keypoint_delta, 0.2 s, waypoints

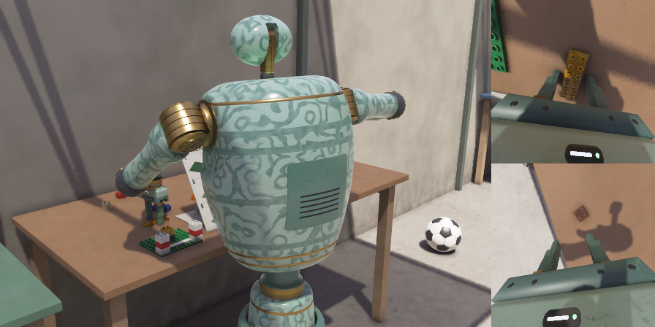R 314 583 1890, 0 100 -1, -70 0 72, 50. L -327 678 1657, 0 100 -1, -72 0 69, 51. Base. Camera 692, 0 28 96, 100 1 0

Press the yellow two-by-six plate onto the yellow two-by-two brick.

R500500500 L500500500520500480478500520 B500500500
